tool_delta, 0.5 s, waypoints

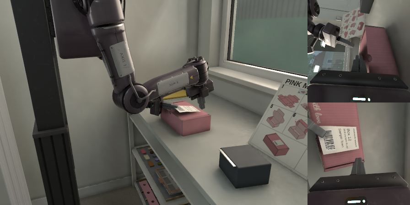R 208 356 969, 21 93 30, 90 -30 31, 0. L 92 380 1027, 92 10 -38, -10 99 4, 0. Base. Camera 477, -1 32 95, 100 3 0

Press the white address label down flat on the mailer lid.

R524502508 L500499500500500500501 B500500500
